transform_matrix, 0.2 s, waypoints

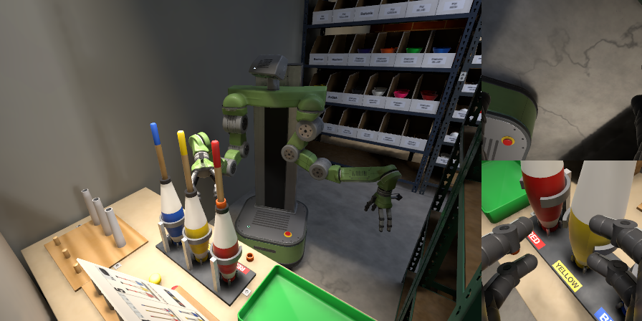R 622 -120 831, 76 45 -46, 52 -86 1, 45, tips 18 -31 147, 18 31 147, -18 31 146, -18 -31 147. L 187 561 513, 0 -1 -100, 94 33 0, 126, tips 18 74 147, 18 -74 147, -18 -74 147, -18 74 147. Base. Camera 1274 258 1341, -84 -31 -45, -32 95 -5
right matrix: 0.394 0.517 0.760 0.622 0.247 -0.856 0.454 -0.120 0.885 0.009 -0.465 0.831; gripper: 0.045; thumb: 0.018 -0.031 0.147; index: 0.018 0.031 0.147; middle: -0.018 0.031 0.146; ring: -0.018 -0.031 0.147
left matrix: -0.327 0.945 0.003 0.187 0.945 0.327 -0.005 0.561 -0.006 0.001 -1.000 0.513; gripper: 0.126; thumb: 0.018 0.074 0.147; index: 0.018 -0.074 0.147; middle: -0.018 -0.074 0.147; ring: -0.018 0.074 0.147
base: 0.000 0.000 0.000

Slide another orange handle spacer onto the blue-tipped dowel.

right matrix: 0.352 0.694 0.628 0.573 0.337 -0.720 0.607 -0.212 0.873 -0.002 -0.487 0.738; middle: -0.018 0.030 0.146
left matrix: -0.327 0.945 0.003 0.187 0.945 0.327 -0.004 0.561 -0.004 0.001 -1.000 0.513
base: 0.000 0.001 0.000
